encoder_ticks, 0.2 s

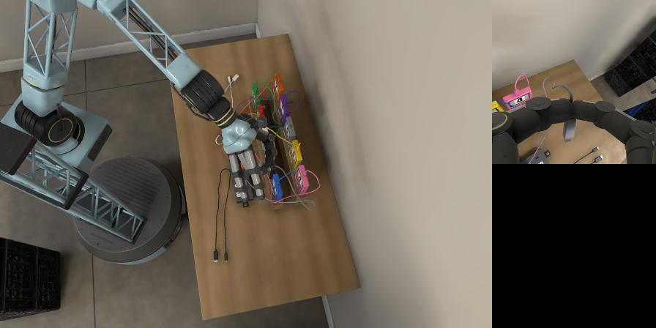R joints 12 34 -83 111 49 18 57, 161 -739 478, -19 -76 -62, -97 4 24, 0, tips 0 -13 158, 30 111 168, 0 6 160, -30 111 168. Torso joints 514. Base. Camera -185 -818 1420, 32 14 -94, 39 -92 0
2183,2437,1102,3311,2608,2252,2701,0,0,-13,158,30,111,168,0,6,160,-30,111,168,514,0,0,2048

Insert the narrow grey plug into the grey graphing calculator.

2186,2378,1146,3335,2628,2188,2664,0,0,-11,157,30,117,163,0,3,158,-30,111,167,513,0,0,2048
